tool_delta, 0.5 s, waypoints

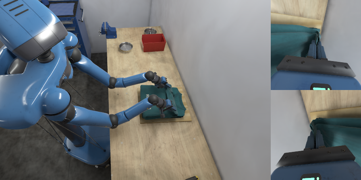R 315 1004 548, 77 64 4, -64 77 -4, 9. L 302 1005 761, 76 65 5, 64 -76 4, 7. Base. Camera 1991, 2 81 58, 100 -3 0

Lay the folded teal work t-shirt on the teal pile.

R500501510500500500496 L500500510500500500497 B500500500
